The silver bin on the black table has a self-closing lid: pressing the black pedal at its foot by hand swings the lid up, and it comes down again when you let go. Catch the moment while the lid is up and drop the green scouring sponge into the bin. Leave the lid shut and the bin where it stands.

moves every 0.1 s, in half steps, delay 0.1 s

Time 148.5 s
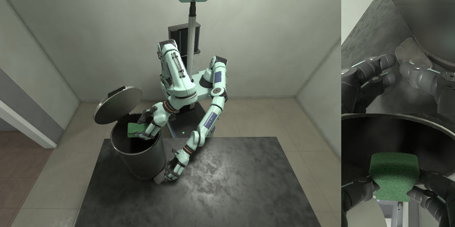C550 R458648353425564486519500402042t500463677i515528678m485526678e492603450 L485733328434548441464549580004t500514676i515487678m485487678e575686444

R500516496t500484500i500522500m500524500 Lt500513505
R500512496t500482500i500524500m500526500
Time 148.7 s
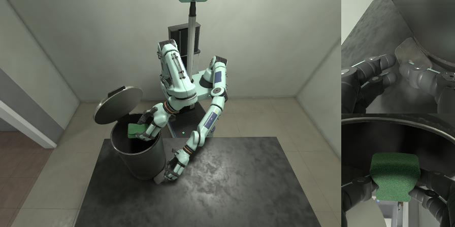C550 R458650353425564486519500402051t500459677i515534679m485532679e492603449 L485733328434548441464549580004t500514676i515487678m485487678e575686444

R500508498t500485500i500521499m500521499
Rt500493499i500511499m500510499
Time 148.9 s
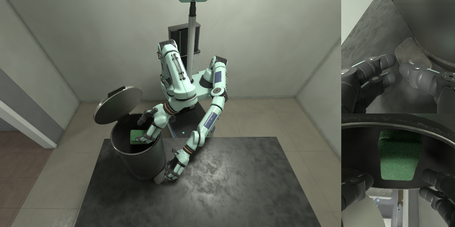C550 R458651353425564486519500402079t500447677i515549679m485549679e492604449 L485733328434548441464549580003t500513676i515487678m485487678e575686444

Ri500503499
hold
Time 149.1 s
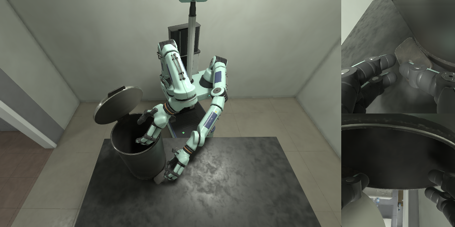C550 R458651353425564486519500402090t500443677i515556678m485555678e492604449 L485733328434548441464549580003t500513677i515487678m485487678e575686444

Rt500501500
Lt500513504
hold
R508490498
